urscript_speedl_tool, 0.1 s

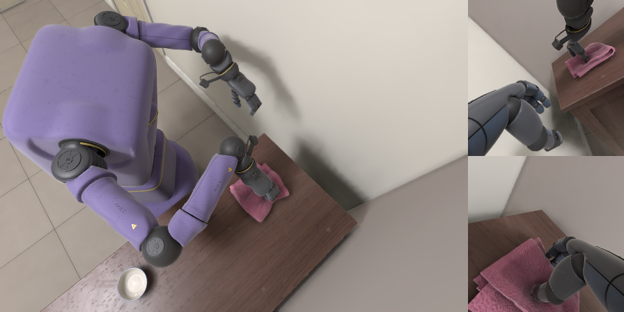R 62 749 210, 2 100 -2, 74 -3 -68, 38, tips 17 14 106, 26 68 106, 7 68 106. L 14 684 474, 14 99 -10, -81 17 56, 43, tips 17 -11 106, 26 -70 106, 7 -70 106. Camera 776, -3 92 40, 100 4 0

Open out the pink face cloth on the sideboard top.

speedl(in_tool([-0.003, 0.003, -0.033, 0.00, 0.00, 0.00]), a=5) # right
rq_move(143) # right
set_thumb([0.000, 0.000, 0.000]) # right
set_index([0.000, 0.000, 0.000]) # right
set_middle([0.000, 0.000, 0.000]) # right
speedl(in_tool([0.000, 0.000, 0.000, 0.00, 0.00, 0.00]), a=5) # left
rq_move(120) # left
set_thumb([0.000, 0.000, 0.000]) # left
set_index([0.000, 0.000, 0.000]) # left
set_middle([0.000, 0.000, 0.000]) # left
